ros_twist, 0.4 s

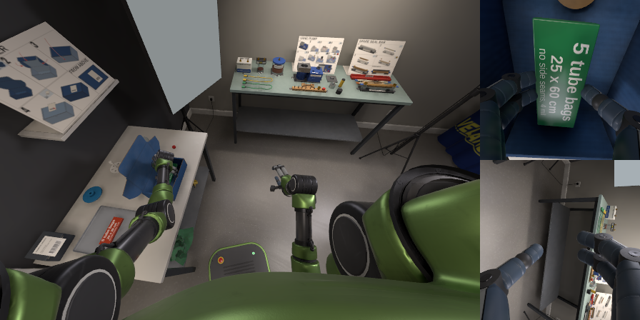R 441 -261 243, 83 9 -54, 54 6 84, 40, tips 0 -29 145, 12 28 147, -12 28 147. L 661 342 57, 13 -3 -99, 30 95 1, 49, tips 0 33 144, 12 -34 146, -12 -33 146. Base. Camera 102 -12 951, 53 -10 -84, -18 -98 0

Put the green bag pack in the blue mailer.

right_twist: {linear: {x: 0.000, y: 0.000, z: 0.000}, angular: {x: 0.00, y: 0.00, z: 0.00}}
right_gripper: {position: 0.040}
right_thumb: {thumb_x: 0.000, thumb_y: 0.000, thumb_z: 0.000}
right_index: {index_x: 0.000, index_y: 0.000, index_z: 0.000}
right_middle: {middle_x: 0.000, middle_y: 0.000, middle_z: 0.000}
left_twist: {linear: {x: 0.001, y: 0.000, z: -0.063}, angular: {x: 0.00, y: 0.00, z: 0.00}}
left_gripper: {position: 0.034}
left_thumb: {thumb_x: 0.000, thumb_y: 0.007, thumb_z: 0.003}
left_index: {index_x: 0.000, index_y: -0.003, index_z: 0.000}
left_middle: {middle_x: 0.000, middle_y: -0.004, middle_z: 0.001}
cmd_vel: {linear: {x: 0.000, y: 0.000}, angular: {z: 0.000}}
